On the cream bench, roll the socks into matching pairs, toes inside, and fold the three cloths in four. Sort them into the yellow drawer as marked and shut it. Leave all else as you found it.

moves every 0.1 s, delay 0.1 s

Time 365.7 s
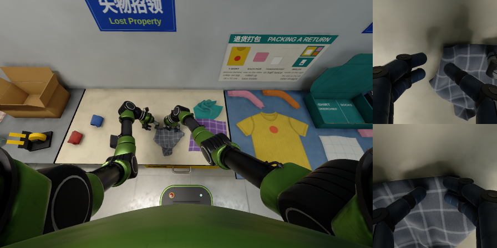C562 R479734363500600500600500498022t500480646i512519647m488519646e533637295 L446724362511599499599489500022t500520645i512481646m488481646e441649281 E500562

hold
L501500499
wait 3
L501499499
R501500499
R501501499
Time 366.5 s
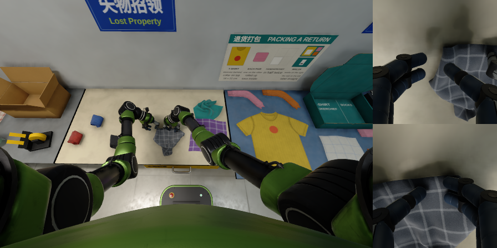C562 R479734363500600500600500498022t500480645i512519647m488519646e533637295 L447724362511599499599489500022t500520645i512481646m488481646e441649281 E500562

L501499500
hold
R501501498
L501499499
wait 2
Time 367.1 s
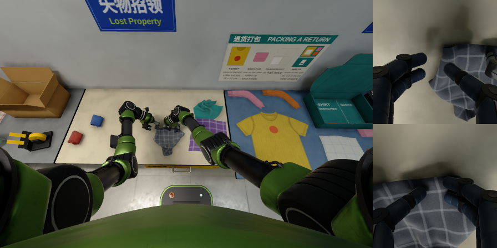C562 R479735364500600500600500498022t500480645i512519646m488519646e532637296 L447724363511599499599489500022t500520645i512481646m488481646e441649281 E500562

hold
hold
Rt500505500i500495500m500496500
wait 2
Rt500505500i500496500m500496500
Rt500505500i500496500m500496500
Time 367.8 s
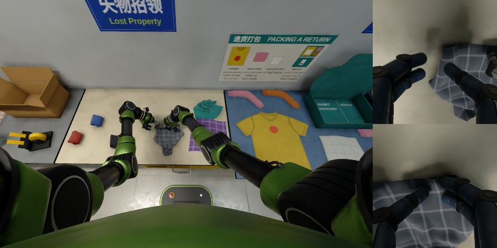C562 R479735364500600500600500498014t500484645i512514646m488516646e532637296 L447724363511599499599489500022t500520645i512481646m488481646e441649281 E500562

Rt500505500i500496500
Rt500505500i500496500m500496500
Rt500505500i500496500m500496500
Rt500505500i500496500m500496500
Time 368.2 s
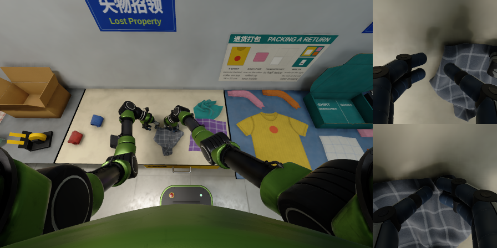C562 R479735364500600500600500498005t500489645i512510646m488512646e532637296 L447724363511599499599489500022t500520645i512481646m488481646e441649281 E500562

Rt500505500i500496500m500496500
Rt500505500i500496500m500496500
Rt500505500i500496500m500496500
Rt500505500i500495500m500495500
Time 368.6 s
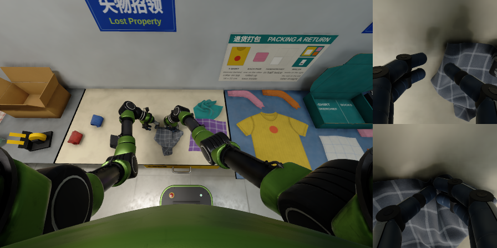C562 R479735364500600500600500498000t500494646i512507647m488508647e532637296 L447724363511599499599489500022t500520645i512481646m488481646e441649281 E500562

Ri500494500m500495500
Rt500502499m500494500
Rt500505498i500496498m500497499
R502501498t500511495i500492496m500493496
Rt500516493i500489495m500490495
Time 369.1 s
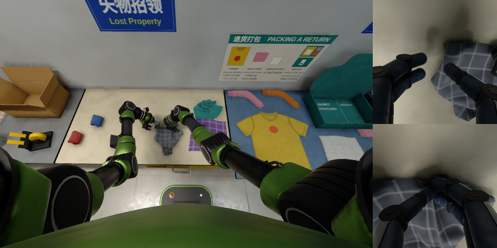C562 R479734364500600500600500498000t500494647i512505648m488505648e532637296 L447724363511599499599489500022t500520645i512481646m488481646e441649281 E500562

Rt500517491i500487494m500489494
Rt500516492
hold
hold
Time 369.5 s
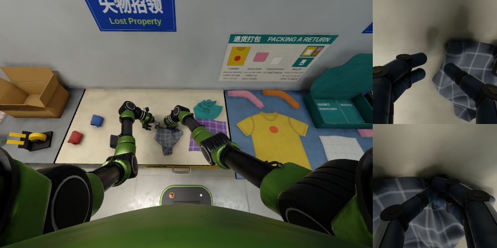C562 R479734363500600500600500498000t500497646i512505648m488503646e532637295 L447724363511599499599489500022t500520645i512481646m488481646e441649281 E500562

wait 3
R502501498
hold
hold
Rm500491496
hold
hold
R502501498501501503500 L503501499500498500500
R502500498502501507500 L505502500500497501500
R503499498504501512500 L507505500500495502500
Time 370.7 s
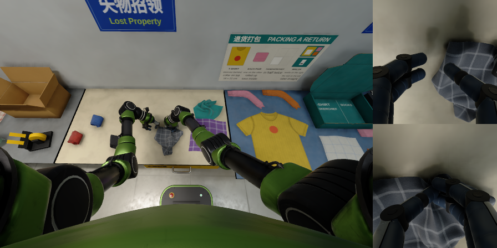C562 R479734363498600501600502497000t500497646i512505647m488503646e533637295 L447725363511599499599489501022t500520645i512481646m488481646e441649281 E500562

R503498498506502516500 L509506501500493503500
R504497498507502519500 L510507500500492503500
R503496498507502520500 L511507500500492503500
R503496498507502520500 L511508500500492503500
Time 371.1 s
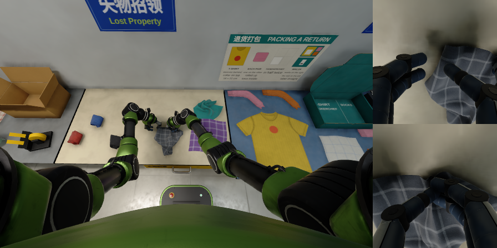C562 R479734363479598508598521496000t500498645i512503647m488503646e539643288 L450727363508600500599492510022t500520645i512481646m488481646e442649279 E500562

R503496498507502519500 L511508500500492503500
R502497498506502515500 L512509500500493503500
R502497499504502511500 L513510500500494503500
R501499499502501506500i500489495 L515511500500495503500
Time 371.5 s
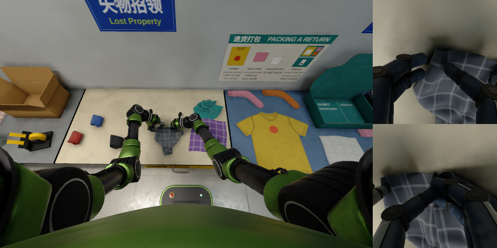C562 R479732363460590516591541496000t500498645i512503647m488503646e544646283 L453730363504600500598496519022t500520645i512481646m488481646e444650278 E500562

R501499499501500504500 L515511500500495503500
L514509500
L511507500500497501500
L507503499
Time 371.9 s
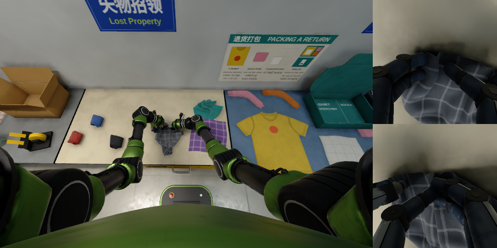C562 R480732363456588517589545497000t500498645i512503647m488503646e545647283 L458734364501600499597499524022t500520645i512481646m488481646e446650278 E500562

hold
hold
Lm500500501
hold
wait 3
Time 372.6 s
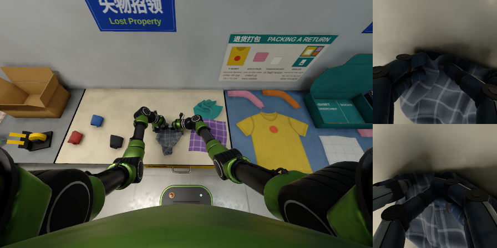C562 R480732363456588517589545497000t500498645i512503647m488503646e545647283 L459734364501600499597500525022t500520645i512481646m488481646e446650278 E500562

L500501499
hold
hold
Lm500499501
L500502499
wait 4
Lm500498501
hold
Lt500496500i500504500m500503501
L500501498m500504500
Lt500496500i500504500
Lt500495500i500505500m500504500
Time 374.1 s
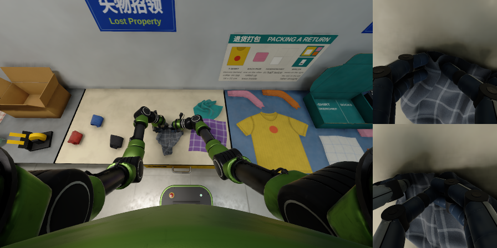C562 R480732363456588517589545497000t500498645i512503647m488503646e545647283 L459735364500600499597500525016t500517645i512484646m488484646e446650279 E500562

L501502498m500504500
Lt500495500i500505500
Lt500495500i500505500m500503501
Lm500503501
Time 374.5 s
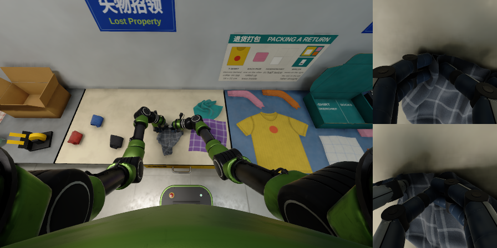C562 R479732363456588517589545497000t500498645i512503647m488503646e545647283 L460735364501600500597499525007t500513645i512489646m488489646e446650278 E500562

L499501498t500495500i500505500m500503501
L499502498t500495500i500505500m500504500
Lt500495500i500505500m500504500
L500502498t500494499i500506499m500505500
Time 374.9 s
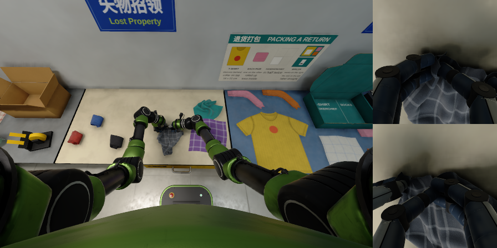C562 R479732363456588517589545497000t500498645i512503647m488503646e545647283 L459734364501600500597499525000t500509646i512492647m488492646e446650278 E500562

Rt500497500i500501500m500501500 Lt500498499i500507499m500505500
Rt500496500 L500502498m500506500
Ri500501500 Lt500496498i500504498m500503499
Rt500499499i500500499 Lt500490496i500507496m500505497
Rt500502499i500498499m500498500 Lt500485494i500510495m500508496
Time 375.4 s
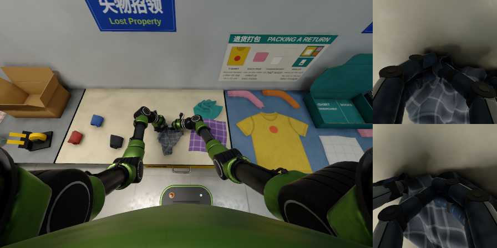C562 R480732363456588517589545497000t500494645i512504647m488504646e545647283 L459734364501600500597499525000t500510646i512494648m488495647e446650278 E500562

L500501498t500483492i500512494m500510495
Rt500503499i500498499m500498499 Lt500485493
hold
Rt500502499m500499499 Li500512495
L500502498
Rt500502499
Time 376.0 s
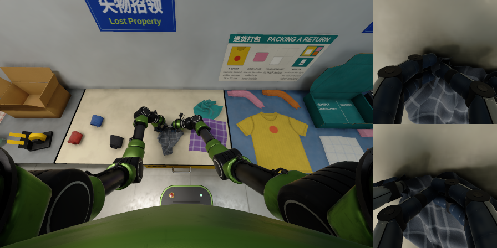C562 R479732363456588517589545497000t500495645i512504646m488504646e545647283 L459734364501600500597499525000t500507645i512494647m488495646e446650278 E500562

hold
hold
hold
hold
L500501498
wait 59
R500495499500500499500 L500497498501502499500
R501491500499499498500 L499491498503503497500
R501484499499498496500 L499483498505505495500
R501480499498498495500 L499477499506506493500
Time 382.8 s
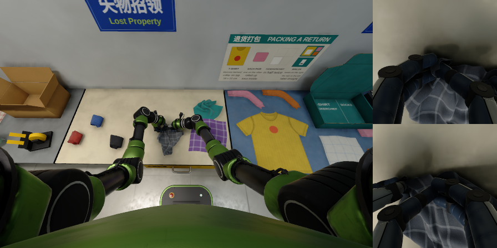C562 R479731363457589517590544497000t500495645i512504646m488504646e545647282 L460733364502600501597498523000t500507645i512494647m488495646e446650277 E500562

R500477498498498494500 L500474498506507491500
R500476499498497494500 L499473499507508491500
R500476499498497495500 L499473499507508491500
R500476500499498495500 L499473499506507492500
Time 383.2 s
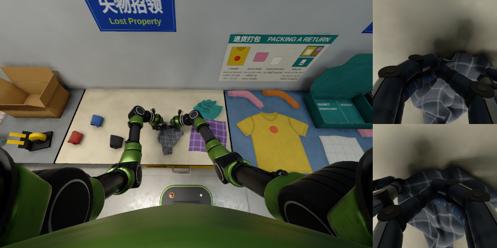C562 R480724363462592513592538499000t500495645i512504646m488504646e546648280 L459725364512599508598487515000t500507645i512494647m488495646e445652273 E500562

R500475499500499497500 L500473499505504494500
R500474499502499498500 L501473499505502497500
R501474499504499500500 L501473499504501499500
R501473499505500500500 L501473499504500500500
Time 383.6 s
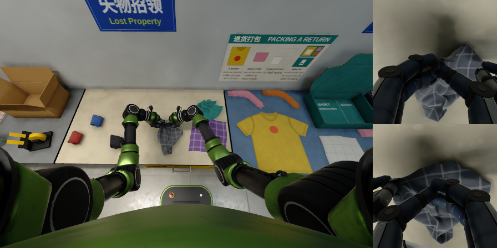C562 R480715363466593512594534500000t500495645i512504646m488504646e546649278 L459716364520597514597478508000t500507645i512494647m488495646e444652270 E500562

R501473499504500500500 L501472499504500500500
R501473499504500500500 L501473499504500500500
R500473500504500500500 L501473500504500500500
R500473500504500500500 L501473500504500500500
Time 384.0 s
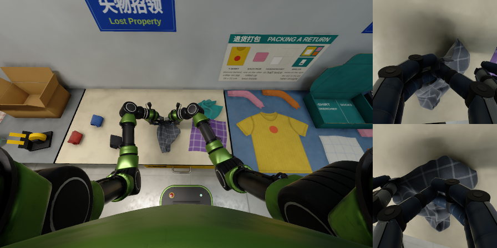C562 R480706363466593517594534502000t500495645i512504646m488504646e547650274 L459706364521596519597478506000t500507645i512494647m488495646e445653267 E500562

R501473501504500500500 L501472501505500500500
R501473501505500500500 L501473501505500500500
R501473502504500500500 L501473502504500500500
R501474504504500500500 L501474504503500500500
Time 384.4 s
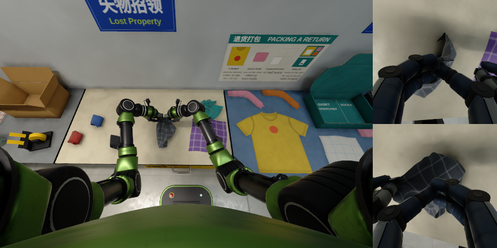C562 R480697364466592522594534504000t500495645i512504646m488504646e548651272 L460696365520595524597478505000t500507645i512494647m488495646e445654265 E500562

R501474506503500500500 L501474506503500500500
R501474507503500500500 L502475507503500500500
R501474508503500500500 L502474507503500500500
R502474508503500500500 L502474508504501500500
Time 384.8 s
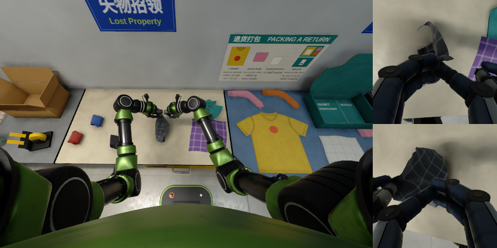C562 R480688366466591526594533506000t500495645i512504646m488504646e548651273 L460688367520594528597477505000t500507645i512494647m488495646e445653266 E500562

R502474508504500500500 L502474508504500500500
R502475507504500500500 L502474508504500500500
R501475508503500500500 L501474508503500500500
R501475508503500500500 L501475508503500500500
